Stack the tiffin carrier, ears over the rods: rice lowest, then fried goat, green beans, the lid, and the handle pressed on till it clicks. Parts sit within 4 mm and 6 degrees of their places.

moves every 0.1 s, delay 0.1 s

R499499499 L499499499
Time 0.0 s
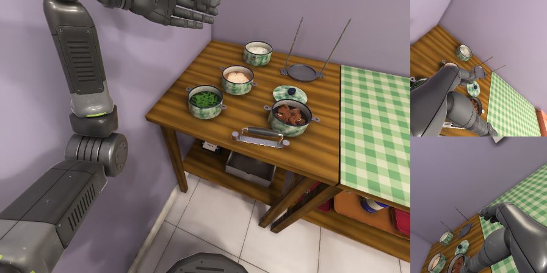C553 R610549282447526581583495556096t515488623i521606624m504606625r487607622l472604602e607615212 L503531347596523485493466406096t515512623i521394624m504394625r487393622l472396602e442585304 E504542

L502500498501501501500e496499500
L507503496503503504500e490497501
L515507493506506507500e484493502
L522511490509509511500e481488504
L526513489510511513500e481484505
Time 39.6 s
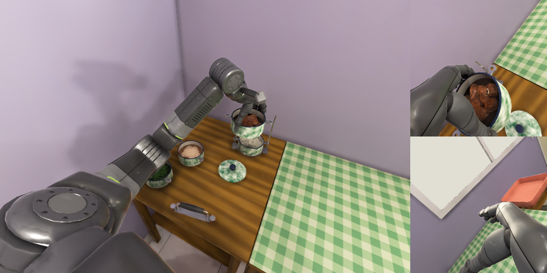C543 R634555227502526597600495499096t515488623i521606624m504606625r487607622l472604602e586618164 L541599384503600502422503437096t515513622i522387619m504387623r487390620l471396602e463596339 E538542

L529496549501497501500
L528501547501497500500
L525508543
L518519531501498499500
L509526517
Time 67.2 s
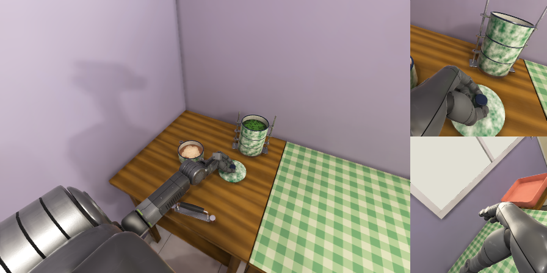C543 R634555227502526597600495499096t515488623i521606624m504606625r487607622l472604602e586618164 L528658375577564502500502400009t516471624i516437625m506456571r490460563l478461557e439632291 E538542

L500488501m500500497r500500497l501499498
L500477502i503522492m500500497l501499498
L500468502m500500497r500500497l500500498
L500462501m500500497l500500498
L500463500
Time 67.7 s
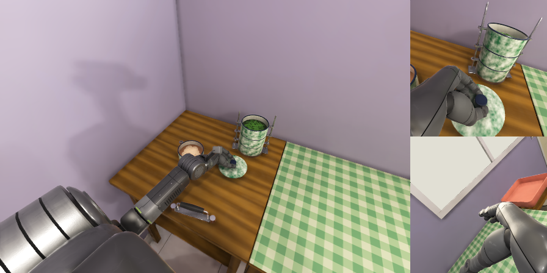C543 R634555227502526597600495499096t515488623i521606624m504606625r487607622l472604602e586618164 L528649375577564502500502400009t515471624i516437626m506456567r490460560l479460554e439632291 E538542

L500471501m500500497r500499497l500499498
L499481502
L500492501
L500497501t503478493m500499498r500499499l500499499
hold
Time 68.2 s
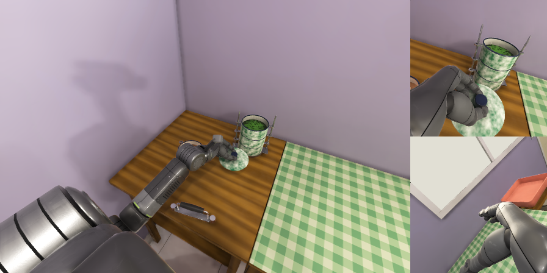C543 R634555227502526597600495499096t515488623i521606624m504606625r487607622l472604602e586618164 L528639375577564502500502400009t515471624i516437626m506456564r490459557l478459552e439631294 E538542

hold
L500494500500499500500t504478493r500499499
L500487500500497500500
L501474500500493500500
L500463499499489500500
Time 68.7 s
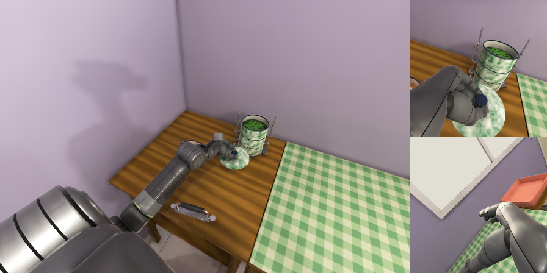C543 R634555227502526597600495499096t515488623i521606624m504606625r487607622l472604602e586618164 L528636375577564504503502400010t515471624i516437626m506455563r490458556l478458551e440631294 E538542

L500452499499486500500e527503505
L500446499499485500500
L502443500499484500500
L504446503499483500500
L513456514499482500500e545488529
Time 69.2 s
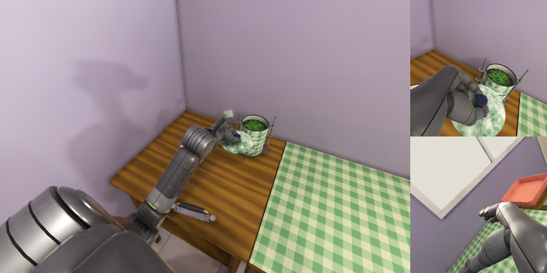C543 R634555227502526597600495499096t515488623i521606624m504606625r487607622l472604602e586618164 L528612375574564521527501404010t516471624i516437626m506455563r490458556l478458551e453632297 E538542

L522469525499482501500e540481536
L529484536499482501500e537477535
L533494542499483500500e532475534
L535499545499483500500e530471534
L534501544500484500500e528468534
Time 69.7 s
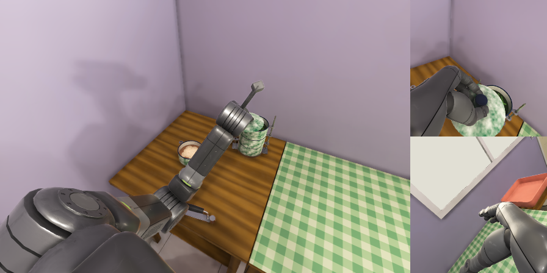C543 R634555227502526597600495499096t515488623i521606624m504606625r487607622l472604602e586618164 L541601392563565543556500417010t516471624i516437626m506455563r490458556l478458551e475621315 E538542

L532505542500485500500e527466530
L529512537499487500500e523468525
L520522527499491500500e512478516
L510530516e503493505
L502529507500499499500e498503498
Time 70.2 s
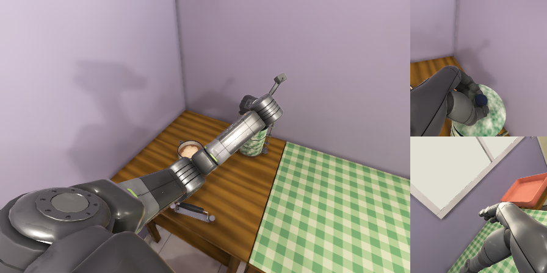C543 R634555227502526597600495499096t515488623i521606624m504606625r487607622l472604602e586618164 L553607407553566553571500430010t516471624i516437626m506455563r490458556l478458551e484609325 E538542

L500520502
L499509500
hold
hold
Lt504478493r499499500
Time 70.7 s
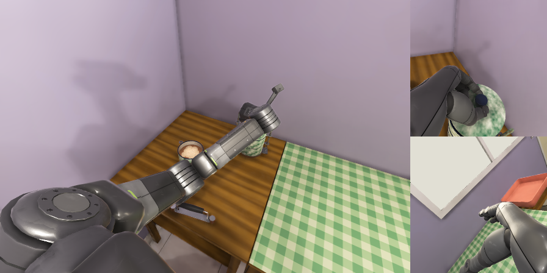C543 R634555227502526597600495499096t515488623i521606624m504606625r487607622l472604602e586618164 L554614409554565554571499430010t516471624i516437626m506455563r490458556l478458551e483610324 E538542

hold
L498499500
L497499500
hold
hold
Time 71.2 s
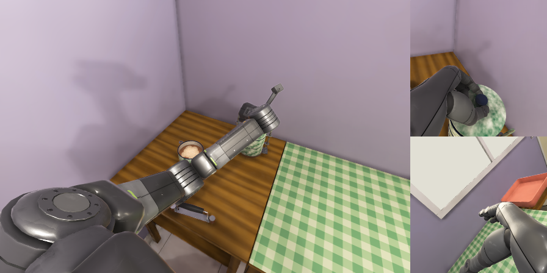C543 R634555227502526597600495499096t515488623i521606624m504606625r487607622l472604602e586618164 L553615409554565554571499430010t517471625i516437626m506455563r489457556l478458551e483610324 E538542

L499498500
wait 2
L499501500501500502500
L499504500502499503500
L499507500502499503500
L499508500
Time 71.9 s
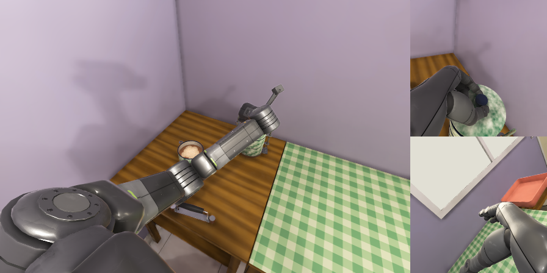C543 R634555227502526597600495499096t515488623i521606624m504606625r487607622l472604602e586618164 L553615409552566555571502430010t517471625i516437626m506455563r489457556l478458551e483610324 E538542

L499507500500500501500
L499506500
L499504500
hold
hold
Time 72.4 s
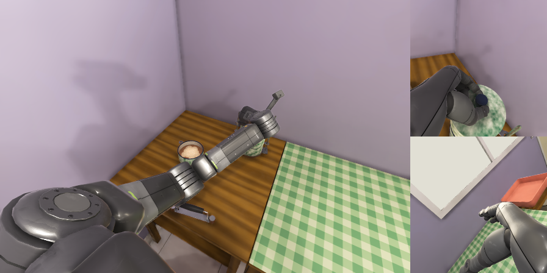C543 R634555227502526597600495499096t515488623i521606624m504606625r487607622l472604602e586618164 L553619409550566555572504430010t517471625i516437626m506455563r489457556l478458551e483611323 E538542

hold
Lt502488496i501512496
Lt500499500i500501500
Lt500501500i500499500
Lt500501500i500498500
Lt500501500i500498500
Lt500502500i500498500
Lt500508500i500493500m500501504r500501502l500501502
Lt499512499i499488499m500502507r500500504l500501503
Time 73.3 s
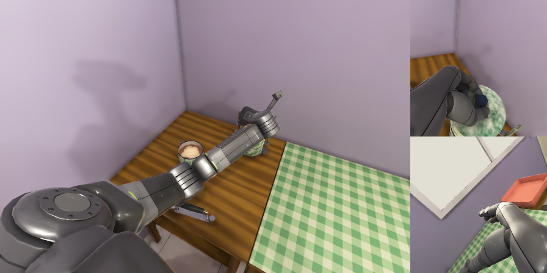C543 R634555227502526597600495499096t515488623i521606624m504606625r487607622l472604602e586619164 L553619409551566555572504430014t516474625i516434626m506455563r489457556l478458551e483611323 E538542

Li499488499m500501509r500501505
Lr500501503l501501505
Lm500499505r501503504l501501504
Lr501502504l500500503
L499498500m500500502l500500502
